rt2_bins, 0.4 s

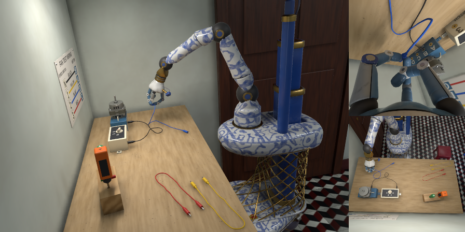R 554 -199 123, 43 -14 -89, 89 19 40, 12, tips 0 -21 137, -18 -10 95, 1 -1 140. Base. Camera 600 1304 664, -11 -92 -39, -98 16 -10

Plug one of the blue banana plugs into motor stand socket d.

0 142 109 117 80 150 216 229 128 128 128 128 128 128 128 128 128 128 128 128
